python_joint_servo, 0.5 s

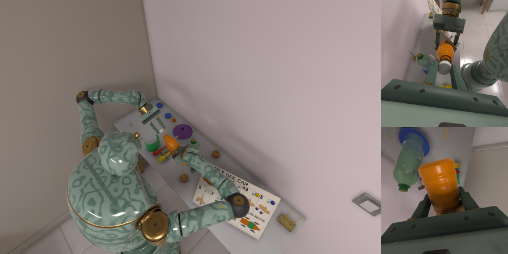R joints 101 33 -95 124 91 -51 17, 402 40 241, 15 67 -73, -98 2 -18, 64. L joints 131 74 -109 128 148 -62 142, 387 168 350, 12 -74 -67, -97 7 -25, 30. Torso joints 323. Base. Camera 15 -481 1230, 44 48 -76, 74 -68 0
right.servo_j([1.755, 0.575, -1.659, 2.158, 1.585, -0.891, 0.290])
right.gripper.move(0.064)
left.servo_j([2.288, 1.286, -1.905, 2.231, 2.578, -1.082, 2.475])
left.gripper.move(0.030)
torso.move(0.323)
base.move(0.000, 0.000, 0.000)

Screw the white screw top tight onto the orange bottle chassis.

right.gripper.move(0.062)
left.servo_j([2.256, 1.261, -1.913, 2.259, 2.521, -1.007, 2.479])
left.gripper.move(0.026)
